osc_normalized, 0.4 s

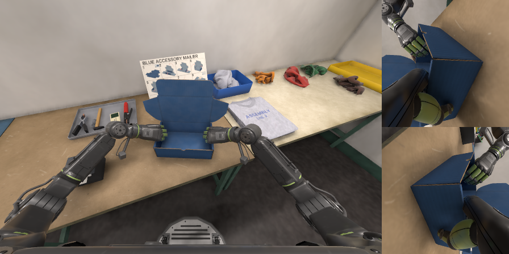R 511 -107 42, 63 5 -77, -8 100 -1, 4, tips 16 42 124, 22 61 125, 4 60 125, -12 58 121, -27 58 109. L 524 159 43, 62 -12 -78, 17 99 -1, 4, tips 15 -39 124, 20 -58 125, 4 -57 124, -12 -56 121, -27 -56 109. Base. Head 0 48. Camera 102 1 583, 67 0 -74, 0 -100 0

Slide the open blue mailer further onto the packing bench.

[0.001, 0.000, -0.007, -0.006, 0.003, 0.003, 0.83, -0.008, -0.181, 0.078, 0.010, 0.111, 0.036, -0.003, 0.066, 0.018, -0.004, 0.045, 0.011, -0.003, 0.023, 0.000, 0.002, 0.005, -0.009, 0.004, 0.002, -0.004, 0.83, -0.008, 0.179, 0.071, 0.003, -0.111, 0.039, -0.007, -0.058, 0.020, -0.006, -0.050, 0.014, -0.009, -0.030, 0.003, 0.000, 0.000, 0.000, 0.000, 0.000]
